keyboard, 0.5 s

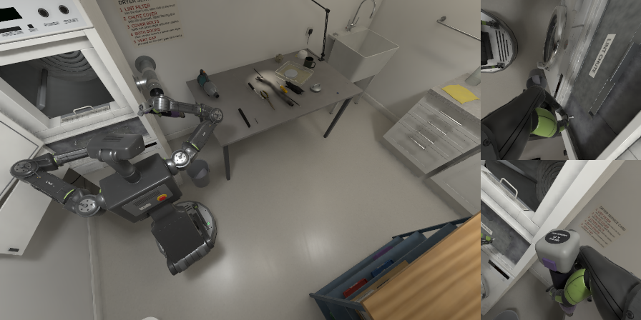R -474 780 820, -16 96 23, -58 -28 77, 33, tips 15 19 124, 21 66 125, 4 68 125, -12 70 121, -28 90 109. L -721 943 762, 10 15 98, 12 -98 14, 0, tips 15 -36 125, 16 -58 125, 7 -44 68, -10 -42 61, -21 -40 55. Base. Camera 1965, 1 85 53, 100 -1 0

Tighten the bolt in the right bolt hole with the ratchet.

R> x15 thumb 2 0 0 L> a15 f4 w40 e3 j4
